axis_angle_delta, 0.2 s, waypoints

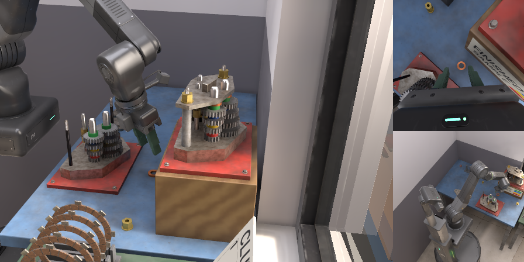R 539 -205 82, 21 25 -94, 74 -68 -1, 46. Base. Camera 748 -1104 566, -10 90 -44, 99 12 3

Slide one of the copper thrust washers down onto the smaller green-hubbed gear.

position: 1.2 0.1 -3.5; rotation: 0.06 -0.22 -0.97 4.1
base: 0.0 0.0 0.0
